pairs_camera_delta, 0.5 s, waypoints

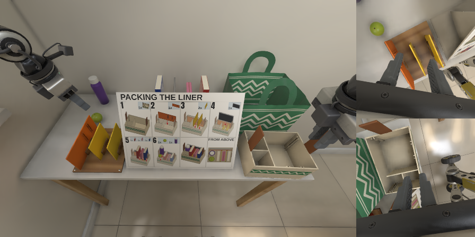R 340 52 358, 17 64 75, -5 76 -64, 15. L -316 -52 480, 16 48 86, 77 49 -41, 44. Base. Head 0 50. Camera 578, 0 -64 -77

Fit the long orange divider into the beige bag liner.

R: position x=+0 y=+0 z=+0 | L: position x=-52 y=+34 z=+37 rotation rx=+3.3 ry=-20.6 rz=-26.7 | base forward=+0 left=+0 turn_left=+0.0
